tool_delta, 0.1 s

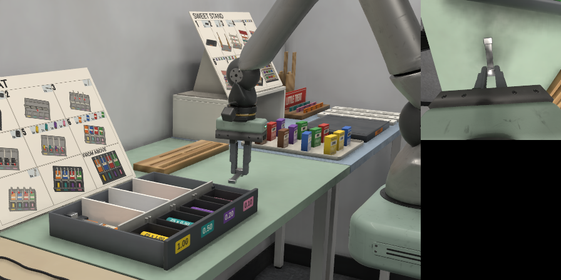R 77 366 1307, 0 100 0, -95 0 31, 17. Base. Camera 415, 0 22 97, 100 -2 0

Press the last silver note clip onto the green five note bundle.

R511514479500500482483
